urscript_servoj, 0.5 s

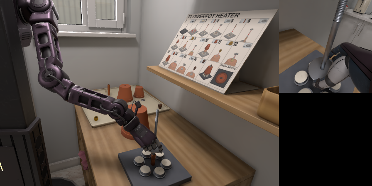R joints -38 8 96 61 28 -31 54, -237 -604 892, 25 -40 -88, -82 -57 3, 40, tips 12 4 105, 13 74 106, 5 38 53, -9 35 47, -18 35 43. Torso joints 847. Base. Camera -762 -467 1319, 92 -13 -37, -12 -99 5
servoj([-0.6577, 0.1411, 1.6732, 1.0730, 0.4881, -0.5392, 0.9366])
rq_move(130)
set_thumb([0.012, 0.004, 0.105])
set_index([0.013, 0.074, 0.106])
set_middle([0.005, 0.038, 0.053])
set_ring([-0.009, 0.035, 0.047])
set_little([-0.018, 0.035, 0.043])
set_torso([0.847])
set_base([0.000, 0.000, 0.0000])

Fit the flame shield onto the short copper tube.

servoj([-0.6350, 0.1886, 1.6429, 0.9041, 0.5206, -0.4076, 0.8941])
rq_move(178)
set_thumb([0.013, 0.015, 0.105])
set_index([0.013, 0.064, 0.106])
set_ring([-0.009, 0.036, 0.046])
set_little([-0.018, 0.034, 0.043])
